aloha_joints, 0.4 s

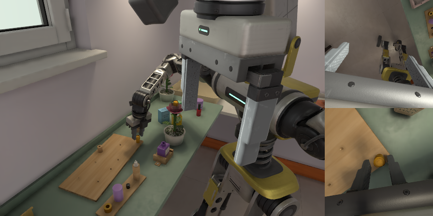R joints 43 82 -66 123 -117 78 112, 328 -378 52, 6 -16 -99, -92 -38 0, 32. L joints -21 145 46 73 138 -111 25, 397 282 517, 0 0 -100, 0 -100 0, 110. Torso joints 465. Base. Camera 536 471 655, -32 -82 -46, -93 36 1
[-0.359, 2.530, 0.797, 1.276, 2.407, -1.934, 0.436, 1.00, 0.756, 1.433, -1.159, 2.142, -2.047, 1.359, 1.948, 0.29, 0.465, 0.000, 0.000, 0.000]

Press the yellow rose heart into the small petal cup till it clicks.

[-0.359, 2.530, 0.797, 1.277, 2.407, -1.934, 0.436, 1.00, 0.746, 1.427, -1.165, 2.135, -2.059, 1.347, 1.950, 0.29, 0.465, 0.000, 0.000, 0.000]
